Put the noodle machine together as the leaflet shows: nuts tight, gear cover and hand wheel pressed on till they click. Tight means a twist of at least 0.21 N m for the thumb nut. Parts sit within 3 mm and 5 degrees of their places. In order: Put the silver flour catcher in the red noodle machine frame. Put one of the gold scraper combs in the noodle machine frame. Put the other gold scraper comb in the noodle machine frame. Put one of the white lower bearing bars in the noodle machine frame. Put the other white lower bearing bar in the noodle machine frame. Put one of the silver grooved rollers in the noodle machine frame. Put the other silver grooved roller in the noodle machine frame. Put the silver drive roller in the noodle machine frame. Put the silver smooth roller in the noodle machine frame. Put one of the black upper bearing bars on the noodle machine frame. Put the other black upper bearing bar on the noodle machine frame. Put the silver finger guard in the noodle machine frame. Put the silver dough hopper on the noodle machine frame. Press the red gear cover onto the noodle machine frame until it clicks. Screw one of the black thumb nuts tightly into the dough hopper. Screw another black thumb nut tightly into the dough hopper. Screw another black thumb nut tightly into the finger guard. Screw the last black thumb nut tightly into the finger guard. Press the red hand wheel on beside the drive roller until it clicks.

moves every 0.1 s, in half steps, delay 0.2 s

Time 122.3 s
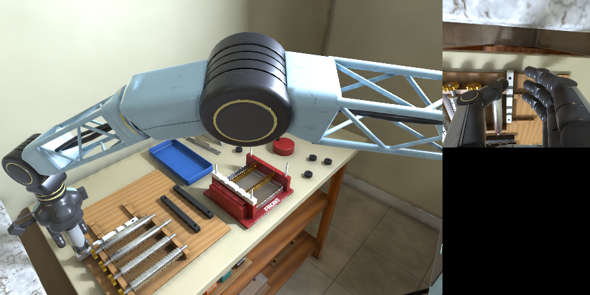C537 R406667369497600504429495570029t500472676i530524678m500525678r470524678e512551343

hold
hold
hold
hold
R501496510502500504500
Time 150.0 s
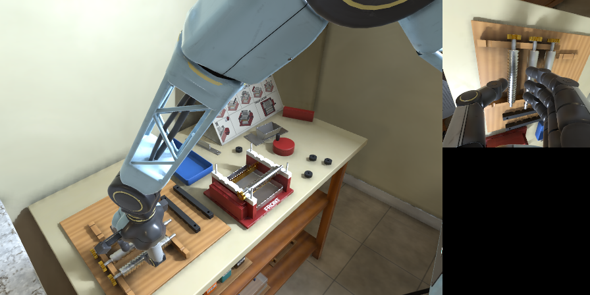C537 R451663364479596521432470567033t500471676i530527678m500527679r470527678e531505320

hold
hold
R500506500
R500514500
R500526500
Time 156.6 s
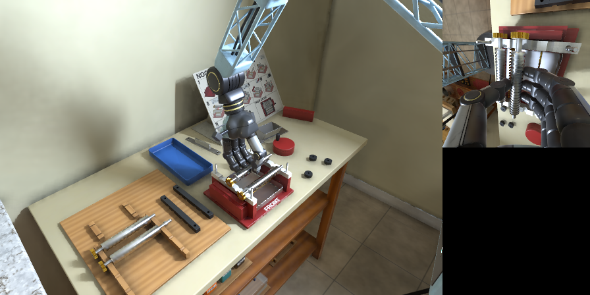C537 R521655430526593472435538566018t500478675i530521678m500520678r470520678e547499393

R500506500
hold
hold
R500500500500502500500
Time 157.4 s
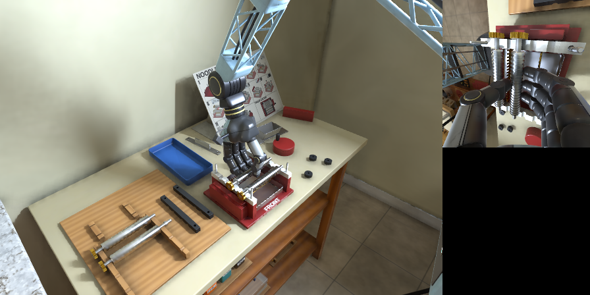C537 R521657430525593472435538566018t500478675i530520678m500520678r470520678e547500393

R500502500t500499500i500501500m500501500r500501500
hold
Rt500500499i500502500m500501500r500501500
R500498500t500500499i500502500m500502500r500502500
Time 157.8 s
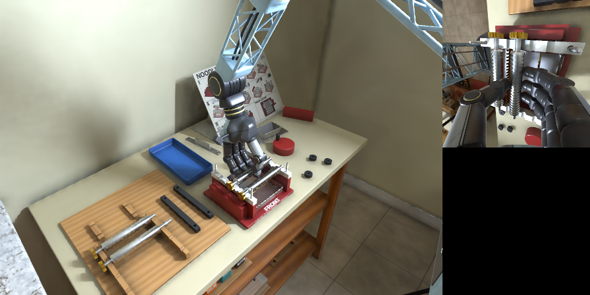C537 R521657430525593472435538566022t500476676i530521678m500521679r470521678e547500393

R500492500t500496499i500505500m500506500r500505500
R500484500t500495500r500505500
R500476500502500500500t500496500m500503500r500503500
R500474500
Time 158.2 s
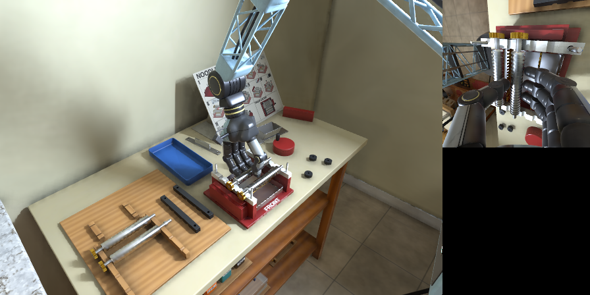C537 R521656430525593472435538566029t500473675i530525678m500526679r470525678e547499393

R503482494
R509492491500500498500
R513500487
R515502486m500500499
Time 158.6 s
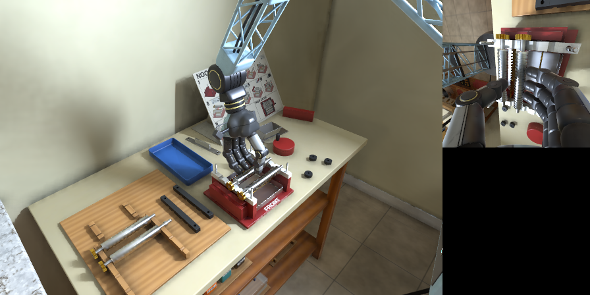C537 R522652429525593473435537567032t500471676i530527678m500527679r470526678e549496391

R515502486
R513500487
R511502487
R507500491
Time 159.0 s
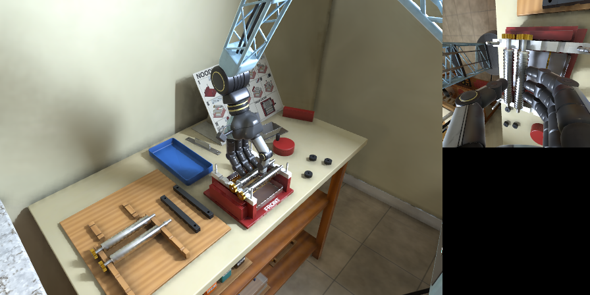C537 R525652426526593473436537567032t500471676i530527678m500527678r470526678e549495390

hold
hold
R502500500i500499500
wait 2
R500496498
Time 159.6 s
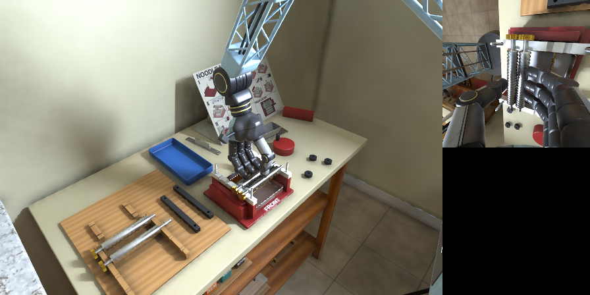C537 R525652425526593473436537567032t500471676i530527678m500527678r470527678e550494389

R498492496
R487486491502500504500
R470484483505500506500
R446486466509500509500
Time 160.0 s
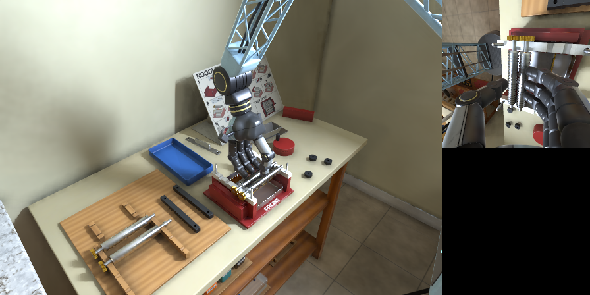C537 R524651424525593473435536567032t500471676i530526678m500527678r470527678e550493388

R424492450513500513500
R407500438516498516500
R398506430518498518500e476496428
R394510429518500518500
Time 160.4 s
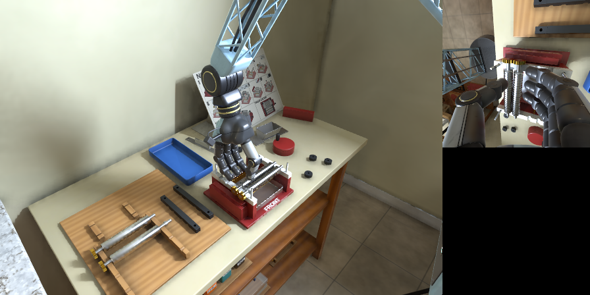C537 R509649415517597482432525569032t500471676i530526678m500527678r470527678e549489379

R392510427518500518500
R392512429520498520500
R392514429520498520500
R392512427520500520500
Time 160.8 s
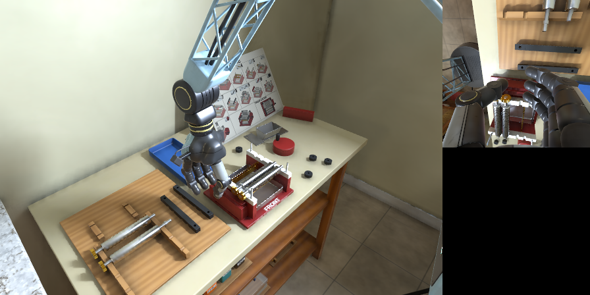C537 R486651400505600495430507571032t500471676i530526678m500527678r470527678e542491363

R390512427518500520500
R392514429518498520500
R394514431520498520500
R405520436518500518500
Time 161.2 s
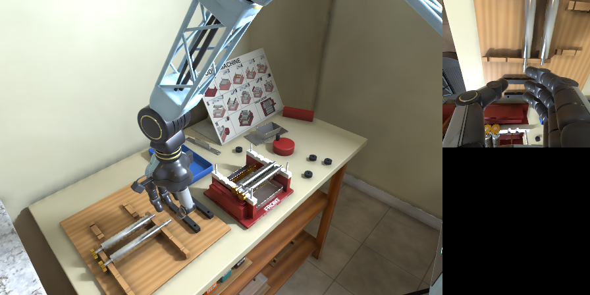C537 R462654385491599508430488570032t500471676i530526678m500527678r470527678e535497345

R418526444516500516500
R442530464511500513500
R466530480507498507500
R485522492
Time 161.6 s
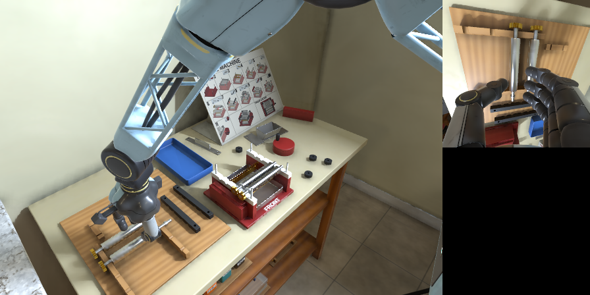C537 R446658375482597518432474568032t500471676i530526678m500527678r470527678e530504331

R496514498502500504500
hold
R500502500
R500500502
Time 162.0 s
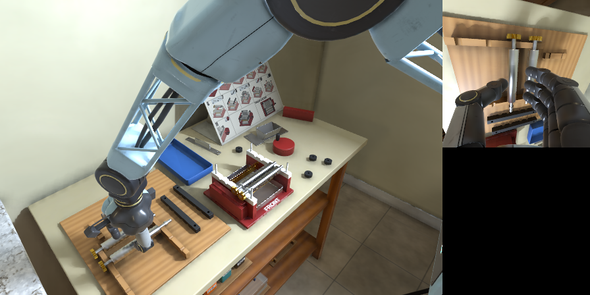C537 R443663372479596521432471567032t500471676i530526678m500527678r470527678e528510326

hold
hold
hold
R500506500
R500514500
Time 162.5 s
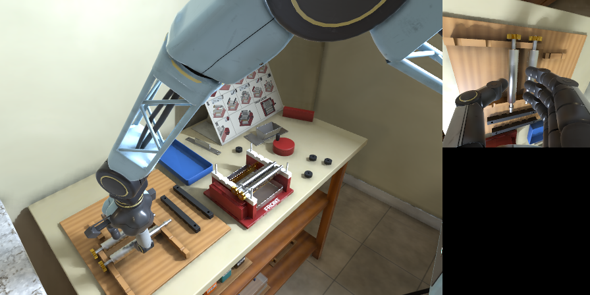C537 R443663373479596521432470567032t500471676i530526678m500527678r470527678e528510326

R500526500
R500534502
R500534502
R500526500
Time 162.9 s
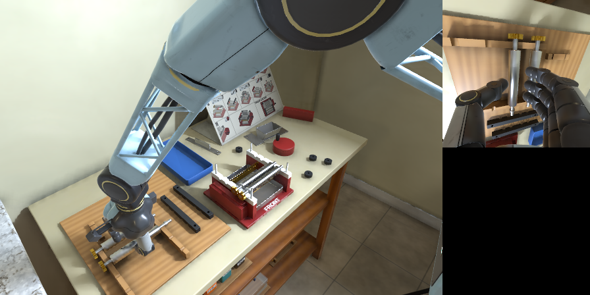C537 R443668373479596521432470567032t500471676i530526678m500527678r470527678e526513327

R500512498
R502504498
hold
hold
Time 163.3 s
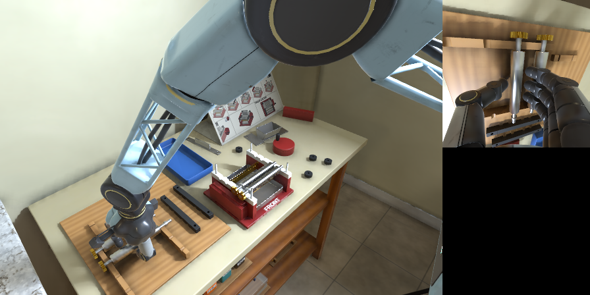C537 R442671373479596521432470567032t500471676i530526678m500527678r470527678e524515327

R500500500
hold
Rt500501500i500498500m500499500r500498500
Rt500505500i500494500m500496500r500495500
R500502502r500495500
Ri500494500m500496500r500495500
R500500500t500504500i500499500m500496500r500495500
Rt500499500m500496500r500495500
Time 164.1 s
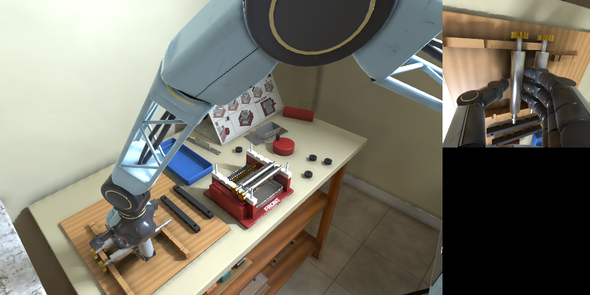C537 R442672373479596521432470567025t500475676i530522678m500524678r470522678e524516327

R502498500t500499500m500496500r500500499
Rt500504499i500496499m500499500r500497499
Rt500513496i500492497m500495498r500493497
Rt500520492i500488496m500491496r500489496
Rt500520492i500488496m500490496r500488496
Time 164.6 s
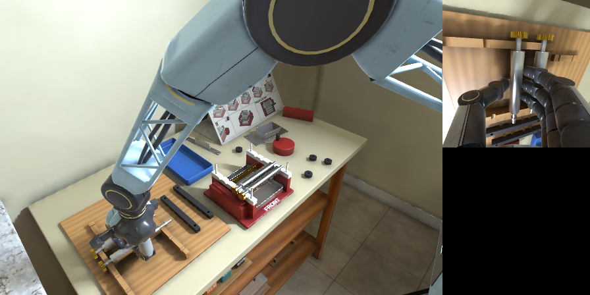C537 R442671373479596521432470567022t500476676i530521679m500521678r470521678e524516327

Ri500487496m500490496r500487496
hold
R502496498i500488496
R502490498m500490497r500488496
R502480498
R502470500
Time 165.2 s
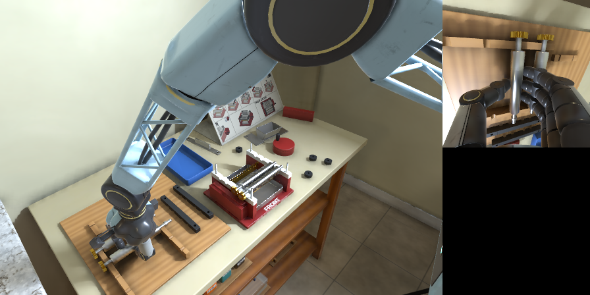C537 R443671373479596521432470567019t500478675i530520678m500520677r470520678e524515327

R504460504
R509452511498500498500
R525452524496500496500
R540454540493500495500e524454538
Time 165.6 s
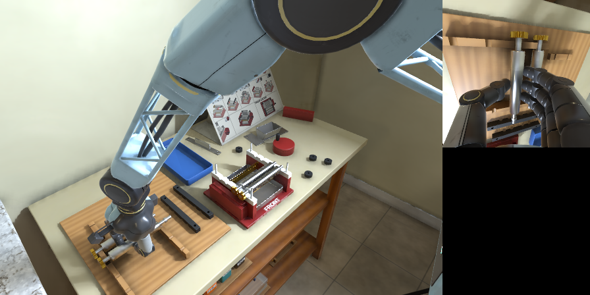C537 R443665373479596521432470567019t500478675i530520678m500520678r470520678e527510327

R560458556491500491500e526450556
R573460565489500489500e530448573
R580462574489502487500e535450585
R585462577487502487500e537454585
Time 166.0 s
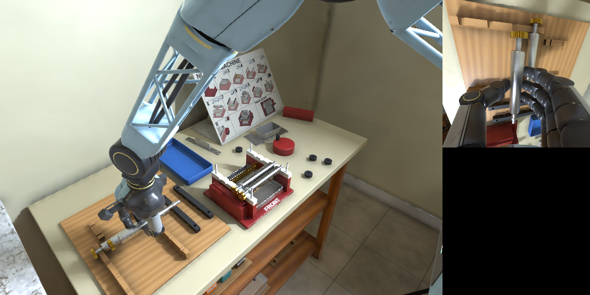C537 R453656382483597516431477568019t500478675i530520678m500520678r470520678e533499339

R585462577487500487500e539458580
R585462577487500487500e538464576
R585464577486502485500e538470572
R585464579486502485500
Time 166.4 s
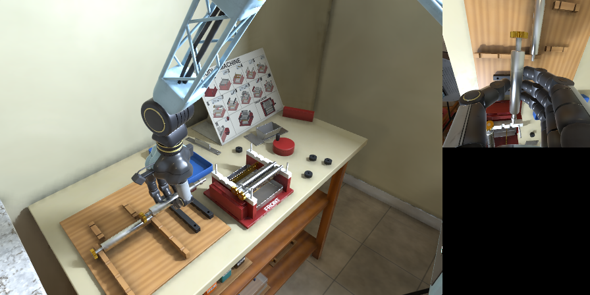C537 R471648397492599507430489570019t500478675i530520678m500520678r470520678e542489355

R585464577489500487500
R585464577489500487500
R585464577486502485500
R583466578486502485500
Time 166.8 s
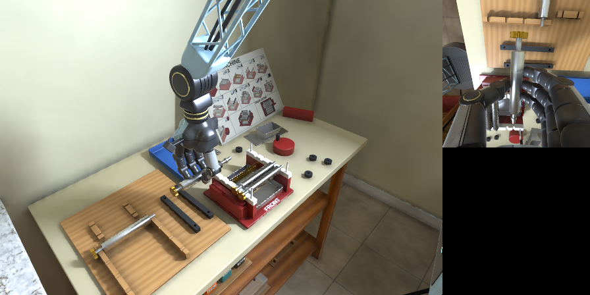C537 R489641413501600498430502571019t500478675i530520678m500520678r470520678e551484369

R580472574489500487500
R576480568489500487500
R560502554491500489500
R543526542493500493500
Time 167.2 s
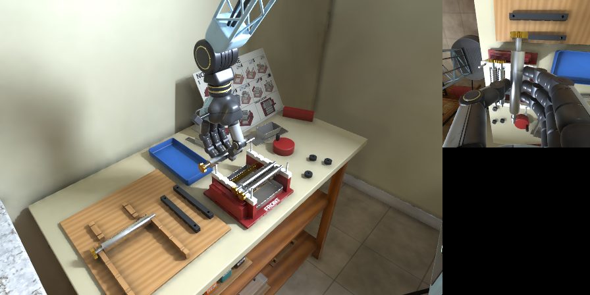C537 R507634428509599489431514571019t500478675i530520678m500520678r470520678e557482380

R523554524
R511570509500500496500
R504568502e467542516
R500554500e475534511
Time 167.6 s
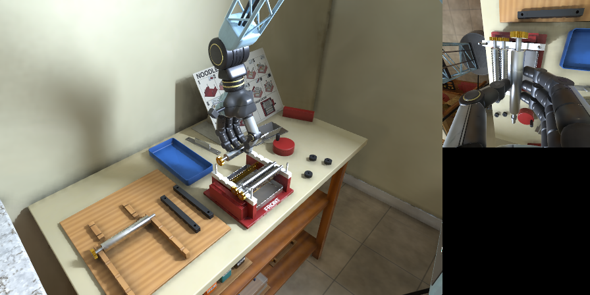C537 R515642436514598484432521570019t500478675i530520678m500520678r470520678e554489388

R500532500e485520508
R500516500e492510505
R500506500e498502502
R500500500500500502500
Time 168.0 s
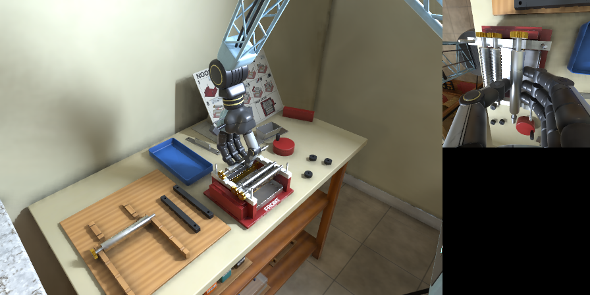C537 R515652436515598485432522570019t500478675i530520678m500520678r470520678e550494390

hold
hold
hold
hold
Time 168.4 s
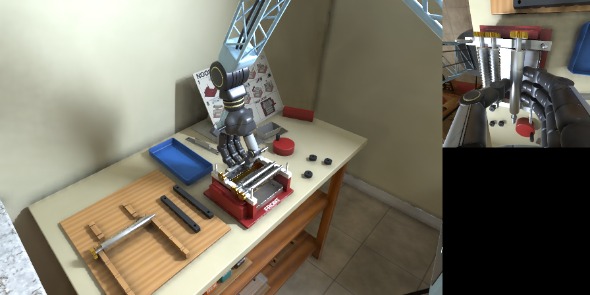C537 R515653436514598485432521570019t500478675i530520678m500520678r470520678e550494390

hold
R500502500
R500508500
R500514500
R500516500
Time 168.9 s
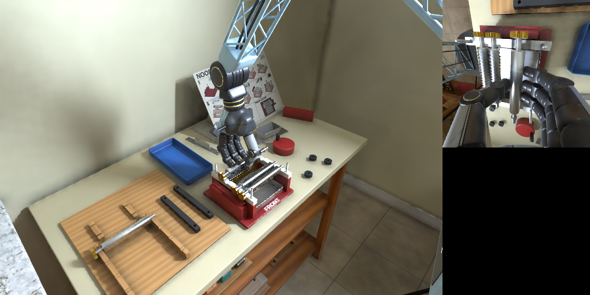C537 R515653436514598485432521570019t500478675i530520678m500520678r470520678e550494390

R500514500
R500508500
hold
hold
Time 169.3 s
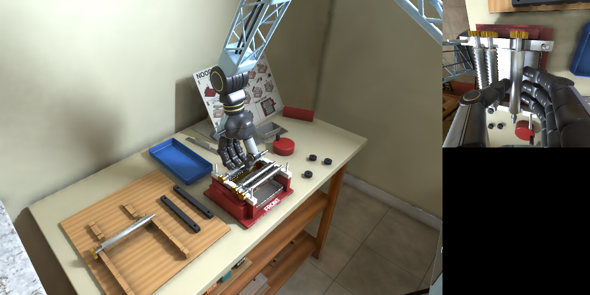C537 R515657436514598485432521570019t500478675i530520678m500520678r470520678e549496391

R500504500t500514495i500491497m500493498r500490497
Rt500505498i500497499m500498499r500497499
Rt500499500i500501500m500501500r500501500
R500502500
Ri500501500m500501500r500501500
Rt500499500i500501500m500501500r500501500
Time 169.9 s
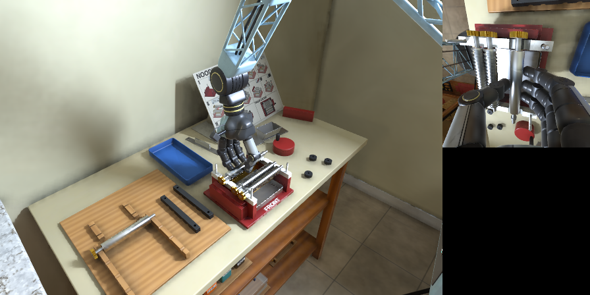C537 R515657436514598485432521570022t500476675i530521678m500521678r470521678e549496391

R500494500496500496500t500497500i500503500m500503500r500503500
R498484502491500491500t500496500i500504500m500504500r500504500
R498478502489500487500
R500478502486500485500i500503500r500503500
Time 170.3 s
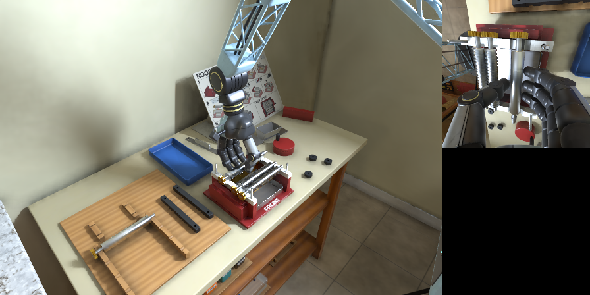C537 R515656436516597483432524570026t500474675i530523678m500523678r470523678e548497392

R506486495
R511496491496500496500m500501500
R513500487
R513500487
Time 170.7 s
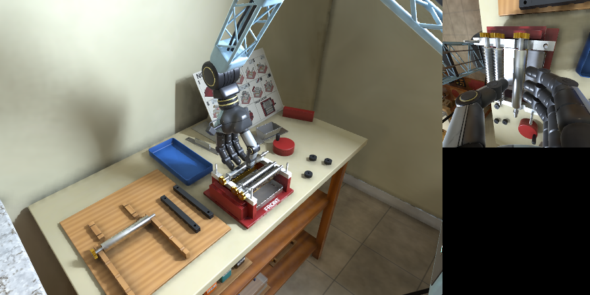C537 R516652435523594476434534568031t500472676i530527678m500526678r470526678e547499393

R511502489
R507500493
R504500496
hold
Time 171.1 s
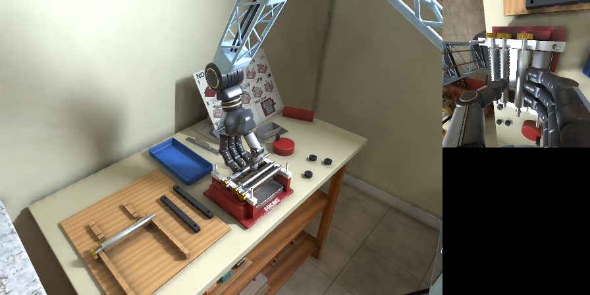C537 R518652433523594476434534568031t500472676i530527678m500526678r470527678e548497392

hold
hold
hold
R500496500i500499499
R500490500
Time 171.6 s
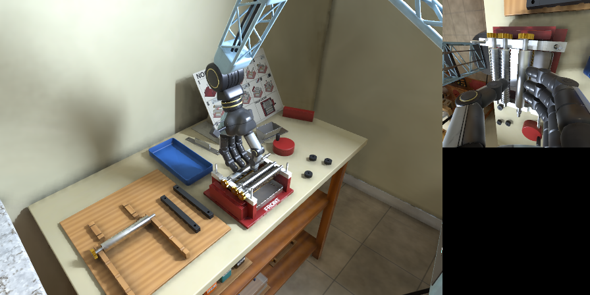C537 R518652433523594476434534568031t500472676i530527678m500527678r470527678e548497392

R500474500
R500458500
R498444498e518468476
R489438493502500502500
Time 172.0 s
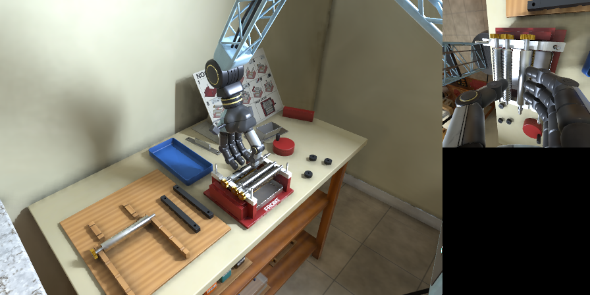C537 R518647433523594476434534568031t500472675i530526678m500527678r470527678e550494391

R470450483505500506500
R450468469507500507500
R427494454511498511500
R407510442513498513500
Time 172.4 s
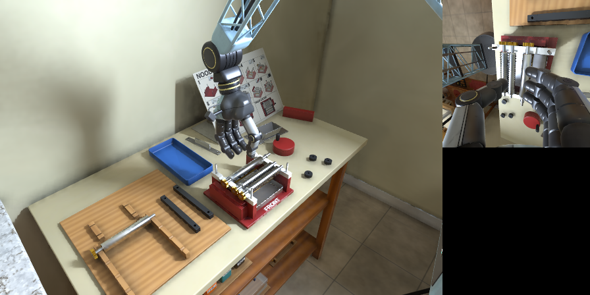C537 R512637429520596478433529569031t500472675i530526677m500527678r470527678e553488384

R398522434516500514500
R394528433518500518500
R392528431518500518500
R392528431518500518500
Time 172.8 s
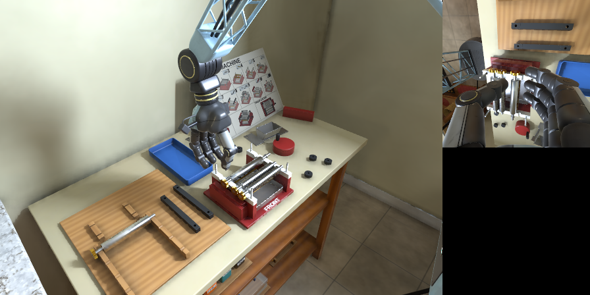C537 R491641417510599490431514571032t500472675i530526677m500527678r470527678e547489373

R392530431518498518500e460524430
R394530431518498518500e460530426
R394528431518500518500e460534424
R392530433518500520500e459540420
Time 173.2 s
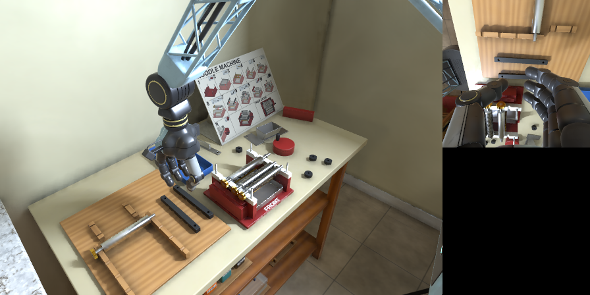C537 R468647402499600502429497571032t500472675i530526677m500527678r470527678e538495359

R394532433518500520500e459546418
R401534436516498518500e461554418
R414536445514498515500e466556425
R431540455513500513500e469556439
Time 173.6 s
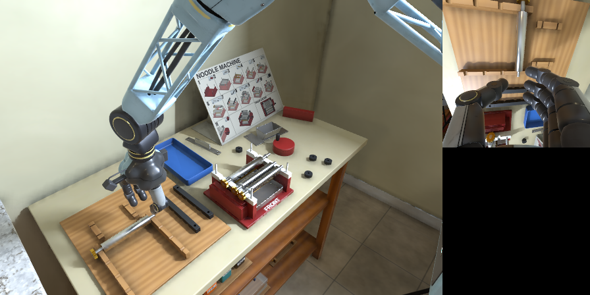C537 R445654388486598514431480569032t500472675i530526677m500527678r470527678e529505342

R453538473509500511500e478544460
R474532485e484532478
R492520497502500504500e491516491
R498508500
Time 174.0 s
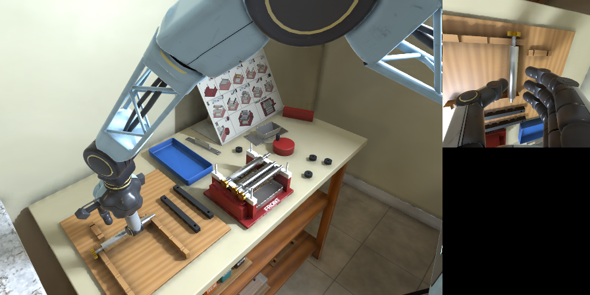C537 R434662382480596520432472568032t500472675i530526677m500527678r470527678e524515333

hold
hold
hold
hold
hold
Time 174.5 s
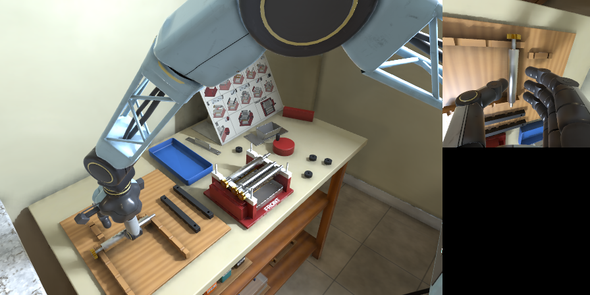C537 R434663381479596521432471567032t500472675i530526677m500527678r470527678e524515332

R500506500
R500514500
R500528500
R500534500
R500532500
R500524500
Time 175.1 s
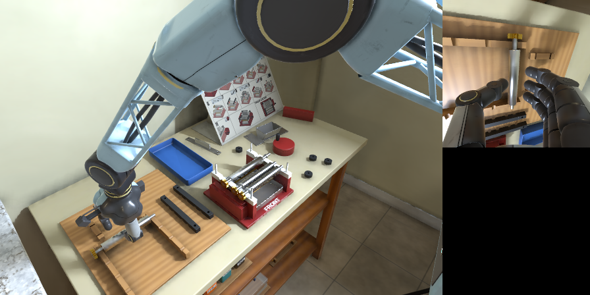C537 R434667381480596521432471568032t500472675i530526677m500527678r470527678e522519333

R500514500
R500506498
hold
hold
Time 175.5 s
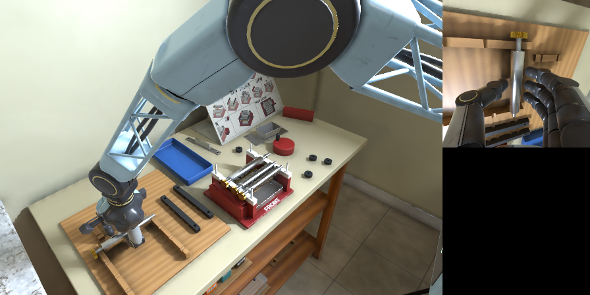C537 R434671382479596521432471568032t500472675i530526677m500527678r470527678e521521333

hold
Rt500501500m500499500r500498499
R500502500t500504500i500496500m500495500r500494499
Rr500495500
R500498502t500504500m500495500r500496500
Rt500504500i500496500m500495500r500501500
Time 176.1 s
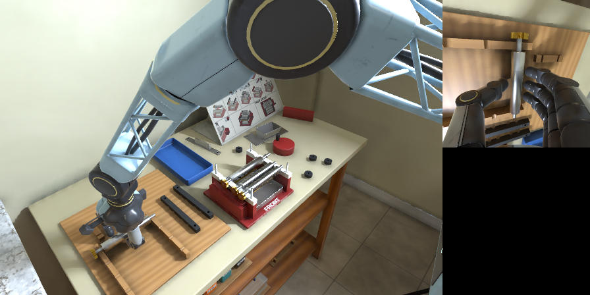C537 R434672381479596521432471567027t500473675i530524678m500524678r470524678e521521333

R502498500t500504500m500495500
Rt500499500i500496500m500500499
Rt500503499i500499500m500497499r500498500
Rt500511496i500495498m500493497r500493498
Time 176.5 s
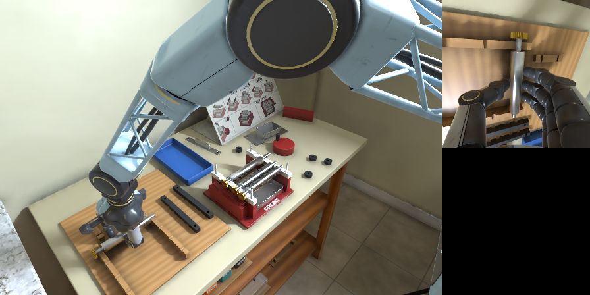C537 R434671381479596521432471568022t500476676i530522678m500521679r470523678e521521333

Rt500519492i500491496m500489496r500489497
Rt500520492i500490496m500488496r500490497
Rm500488496r500490497
R502496500i500490497
R502492500t500518493
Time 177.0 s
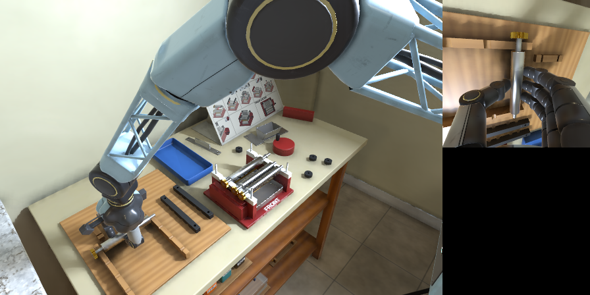C537 R434672381479596521432471568019t500478675i530521677m500521678r470521677e521521333

R502482500
R502470500
R502460504
R509452509498500496500
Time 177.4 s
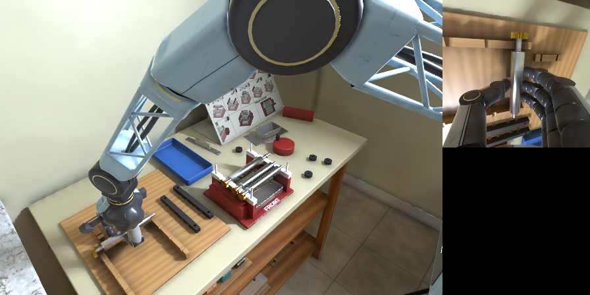C537 R434668381479596521432471567019t500478675i530521677m500520678r470521677e522519333

R527450523493500493500
R544452537489500491500
R562458556487500487500
R576462566482500482500
